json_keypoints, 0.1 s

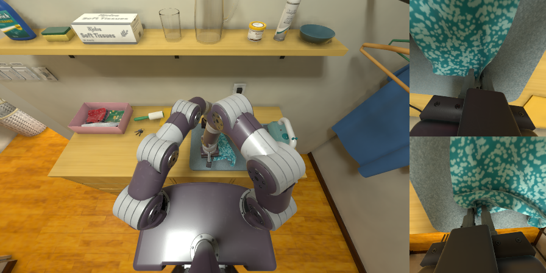R 337 -27 925, 1 -2 -100, 12 -99 3, 18. L 526 -30 925, 0 -3 -100, 9 100 -3, 19. Base. Head 0 57. Camera 11 1 1678, 54 0 -84, 0 -100 0
{"right": {"points": [336.6, -23.9, 1044.9, 334.9, -7.8, 924.4, 339.7, -45.9, 925.4]}, "left": {"points": [526.3, -26.4, 1044.9, 528.2, -10.3, 924.4, 524.7, -48.9, 925.4]}, "base": [0.0, 0.0, 0.000], "head": [0.001, 1.000]}

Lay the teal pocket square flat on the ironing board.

{"right": {"points": [336.8, -28.5, 1042.1, 335.3, -15.5, 921.8, 339.3, -47.7, 922.6]}, "left": {"points": [525.5, -31.1, 1041.9, 526.9, -18.1, 921.5, 524.0, -50.7, 922.4]}, "base": [0.0, 0.1, 0.000]}
